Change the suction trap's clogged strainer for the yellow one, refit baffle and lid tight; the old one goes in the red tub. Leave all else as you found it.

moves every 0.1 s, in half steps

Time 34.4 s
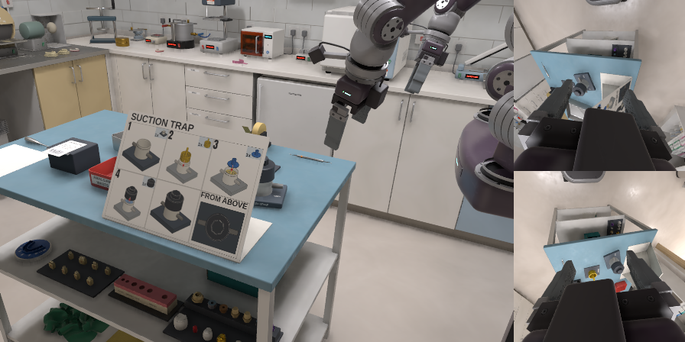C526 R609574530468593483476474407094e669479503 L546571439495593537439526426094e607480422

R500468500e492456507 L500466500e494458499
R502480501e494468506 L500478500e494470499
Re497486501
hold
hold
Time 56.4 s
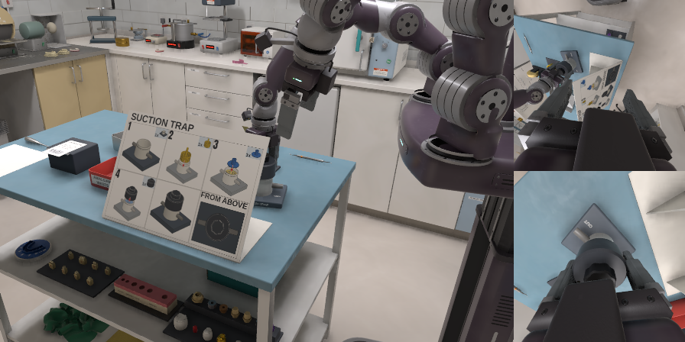C526 R508634520500600500429500429082e552522523 L521567438489593535453526416094e584474431

R507440504500504500500
R521438520500520500500
R540460540500538500500
R555488557499552497500
R562510566499560497500e510478540 Le500500500
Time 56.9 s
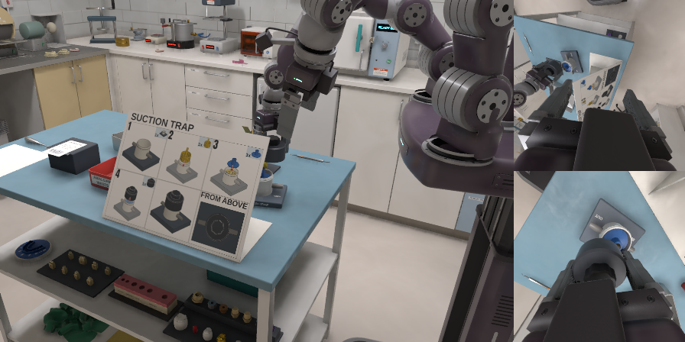C526 R517624529500600500412500453082e558511527 L522567437489593535453526416094e584474431

R565520569500566500500
R566522568500566500500
R565522565501566498500
R564522562501566498500
R562520561501566498500
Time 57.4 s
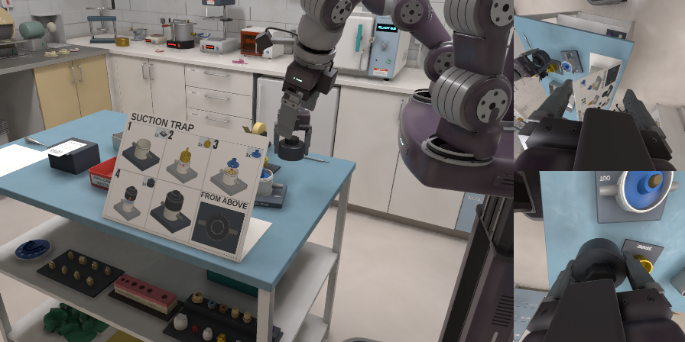C526 R531630544500600500400500505082e561509539 L522566438489593535453526416094e584474431

R562522561500566500500
R559530559500566500500
R554542556501564498500
R542560543503556499500
R530572532502544501500
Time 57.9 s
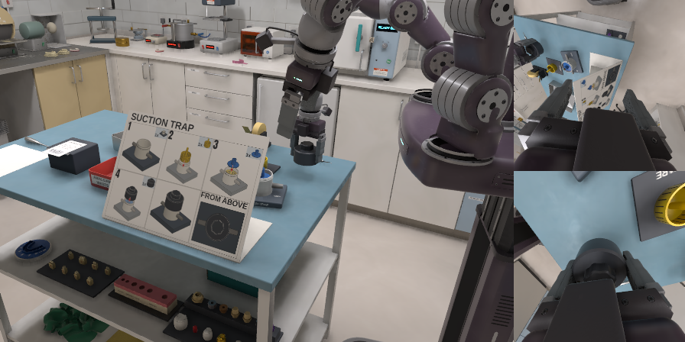C526 R546642559501600500421501562082e562515552 L522566438489593535453526416094e584474431

R518570517502528501500
R508558507502516501500
R503542499
R501528498
R501514498
